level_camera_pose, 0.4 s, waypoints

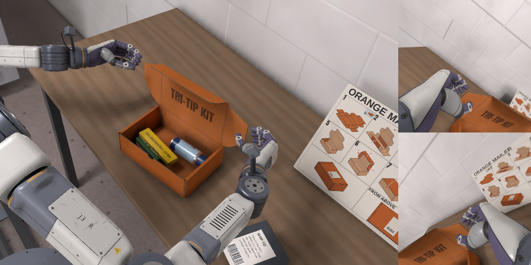R 176 760 710, -39 26 88, 91 0 41, 31, tips 15 24 125, 21 69 125, 4 70 125, -13 71 122, -28 73 109. L -143 752 976, 93 28 -25, -27 3 -96, 31, tips 15 -24 124, 21 -70 126, 4 -70 125, -13 -71 121, -27 -72 109. Base. Camera 1798, 5 73 68, 100 -7 0
R544690427461526588591500541031t500500500i500500500m500500500r500500500l500500500 L464688494593528475473503404031t500500500i500500500m500500500r500500500l500500500 B500500500

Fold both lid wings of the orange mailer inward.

R539693441458526587590500543031 L478693491594526476475500403031t500500499l500499500
